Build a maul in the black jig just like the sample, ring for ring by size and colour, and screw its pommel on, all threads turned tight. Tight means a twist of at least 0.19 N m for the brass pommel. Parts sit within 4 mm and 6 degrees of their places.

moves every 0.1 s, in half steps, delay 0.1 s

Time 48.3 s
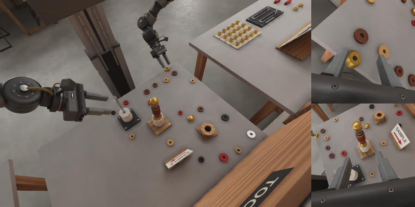C558 R449605315566571525535500406047e347530286 L500680431547566441453462420056e506599500

L502502509489450502500e393518508
L500504508489454502500e398516501
L499504506490460500500e410512493
L499506506492468500500e421510489
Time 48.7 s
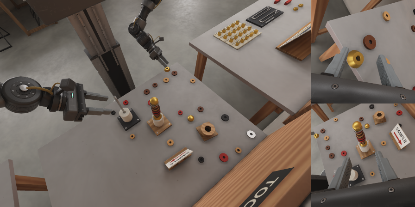C558 R449605315566571525535500406047e347530286 L500681433564563457486455412056e484602502

L501516504496480499500e443506491
L501528504e459504492
L500532498e469504490
L499530496e480504488
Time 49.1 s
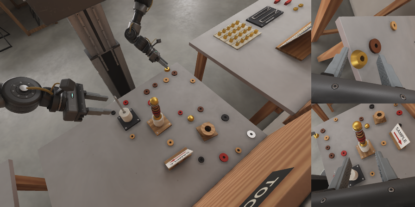C558 R449605315566571525535500406047e347530286 L500684434571562466500452413056e471604500

L499520496
L499510496500500500460
L500504498500500500460
L502500498500500500460
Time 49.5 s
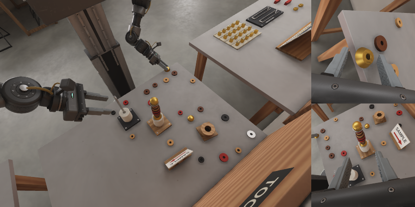C558 R449605315566571525535500406047e347530286 L500689433571562466500452412055e468605498

L502500500500500500460
hold
L500500500
L500496500
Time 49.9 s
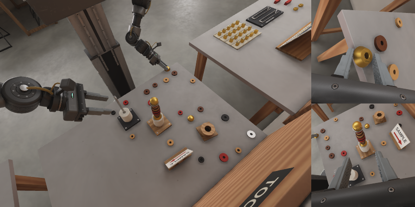C558 R449605315566571525535500406047e347530286 L500689433571562466500451413037e468605498

L500480500
L500464500
L496460497500504500500
L490462488500508500500
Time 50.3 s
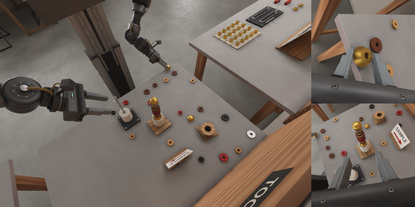C558 R449605315566571525535500406047e347530286 L500684433571562466500452413037e469604500

L476450467500518500500e494486523
L460434444500526500500e490486522
L446424422498536500500
L438422409498544500500
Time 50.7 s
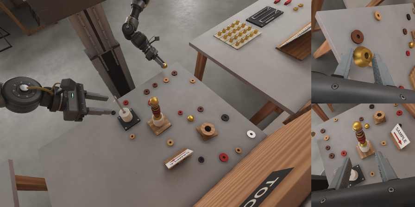C558 R449605315566571525535500407047e347530286 L494672424565562456487452413037e468601504

L431422401498552500500
L428422399498556500500
L428426399498558500500
L425430400500560500500
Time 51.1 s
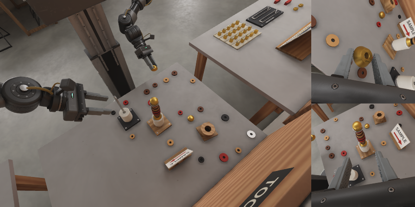C558 R449605315566571525535500406047e347530286 L479656404544562435457452424037e472602504

L422430398500560500500
L422432398500560500500e541532436
L422434398498558500500
L424438398498558500500
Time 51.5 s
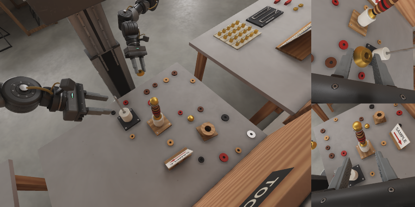C558 R449605315566571525535500406047e347530286 L463642383513562423429452449037e479607495

L422440396500554502500
L424442396500550502500
L431450401500542502500
L445462414502534500500
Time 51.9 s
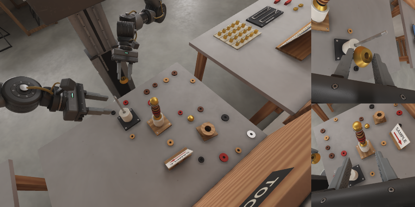C558 R449605315566571525535500406047e347530286 L447629361484561423415452479037e488614472

L465480438502522500500
L481496462502512500500
L491504482500506502500
hold
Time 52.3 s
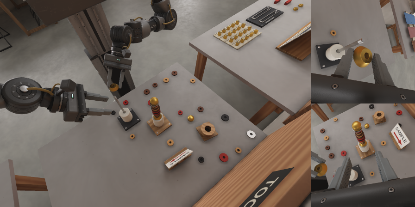C558 R449605315566571525535500406047e347530286 L441626349473562426413452491037e501613450

L502500500500500500500
hold
hold
hold
